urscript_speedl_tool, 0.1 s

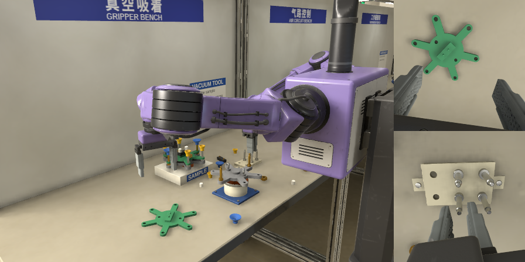R 239 509 1384, 0 100 0, 59 0 81, 23. L -131 388 908, 0 100 0, -91 0 -42, 94. Base. Camera 585, -1 29 96, 100 3 0

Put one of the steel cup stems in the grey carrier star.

speedl(in_tool([0.003, 0.000, 0.045, 0.00, 0.00, 0.00]), a=5) # right
rq_move(194) # right
speedl(in_tool([0.000, 0.000, 0.000, 0.00, 0.00, 0.00]), a=5) # left
rq_move(0) # left
set_base([0.000, 0.000, 0.00])
